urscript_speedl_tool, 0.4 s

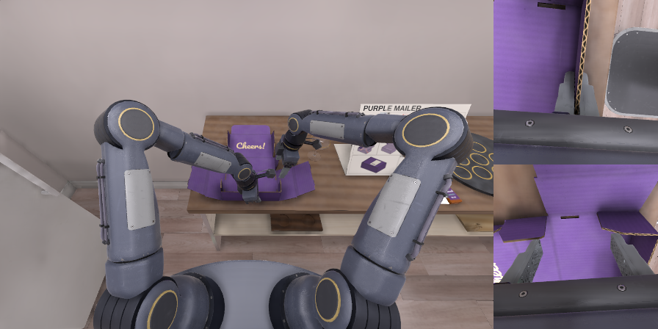R 134 616 473, -17 99 -1, 3 0 -100, 81. L 43 691 369, 31 95 1, 1 1 -100, 3. Base. Head 0 52. Camera 1511, 0 79 61, 100 0 0

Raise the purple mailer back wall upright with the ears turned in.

speedl(in_tool([0.008, -0.120, 0.022, -0.01, 0.22, 0.00]), a=5) # right
rq_move(67) # right
speedl(in_tool([0.000, 0.000, 0.000, 0.00, 0.00, 0.00]), a=5) # left
rq_move(255) # left
set_base([0.000, 0.000, 0.000])
set_head([0.00, 0.00])
